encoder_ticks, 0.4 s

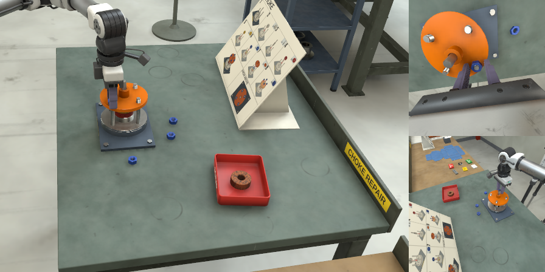R joints -38 91 82 119 86 96 108, 633 -154 119, 0 0 -100, -17 -99 0, 33. Torso joints 661. Base. Camera 323 -1219 896, 39 68 -62, 90 -43 10
1615,3080,2984,3404,3022,3143,3281,33,661,0,0,2048

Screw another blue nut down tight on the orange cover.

1623,3170,2945,3340,2931,3147,3105,36,662,0,0,2048
